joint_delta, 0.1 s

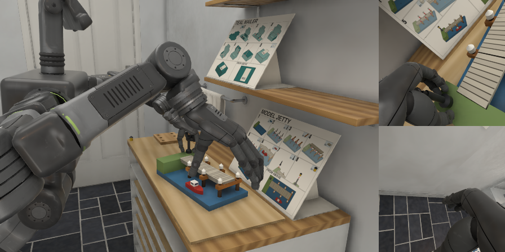R joints 115 87 -84 123 -107 92 -124, 399 -422 1053, 0 0 -100, 91 -42 0, 96, tips 15 -12 123, 21 106 124, 4 106 125, -13 107 122, -28 104 102. L joints 88 70 -98 121 50 -56 57, 461 272 846, -1 1 -100, -99 13 1, 32, tips 15 -23 125, 24 -70 125, 6 -70 126, -10 -40 66, -21 -39 60. Torso joints 246. Base. Camera 242 -919 1295, 18 95 -27, 98 -18 0

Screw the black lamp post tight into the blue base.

L471428531519417277807501t500501500i500500500m500500500r500500500l500500500 B500500500
